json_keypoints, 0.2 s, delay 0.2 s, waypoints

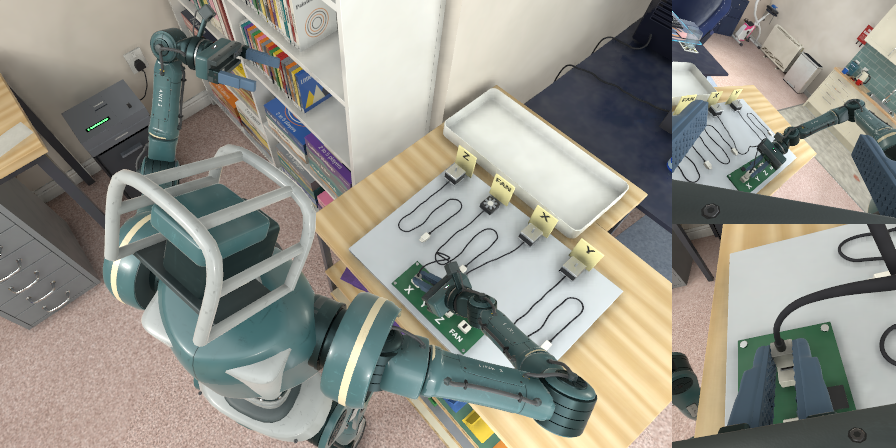R 357 -229 65, 34 75 -56, 91 -41 0, 15. L 467 183 521, 8 -99 -12, -92 -12 37, 110. Base. Camera -134 -317 1236, 41 26 -87, 41 -91 -8
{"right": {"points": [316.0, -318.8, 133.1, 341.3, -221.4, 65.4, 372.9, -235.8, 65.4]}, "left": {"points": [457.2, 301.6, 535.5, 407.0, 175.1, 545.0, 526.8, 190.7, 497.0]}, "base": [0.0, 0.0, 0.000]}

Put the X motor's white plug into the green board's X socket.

{"right": {"points": [314.9, -317.7, 119.9, 348.0, -224.6, 51.0, 366.2, -233.3, 51.1]}, "left": {"points": [457.3, 301.5, 535.2, 407.1, 175.0, 544.7, 526.9, 190.6, 496.7]}, "base": [-0.6, 0.3, 0.000]}
